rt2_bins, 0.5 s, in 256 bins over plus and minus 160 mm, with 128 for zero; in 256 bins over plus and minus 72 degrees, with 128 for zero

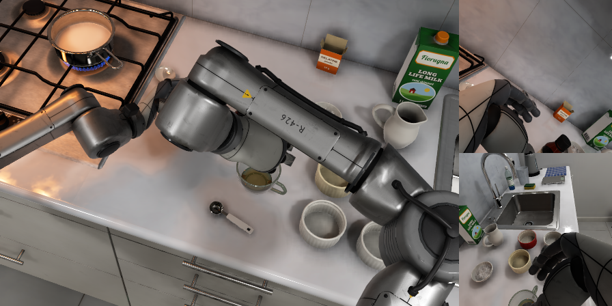R 653 -101 1146, 63 14 -77, -9 -96 -25, 42, tips 14 22 134, 25 80 136, 7 80 135, -11 44 71. L 791 48 1008, 33 -90 -27, -94 -34 0, 64, tips 12 -11 134, 25 -91 136, 6 -91 135, -11 -91 131. Camera 120 -169 1867, 55 13 -82, 31 -95 6

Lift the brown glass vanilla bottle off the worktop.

0 128 128 128 128 128 128 153 128 128 128 128 128 128 128 128 128 128 128 128 133 118 114 128 128 128 114 129 124 128 128 131 128 128 132 128 128 132 128
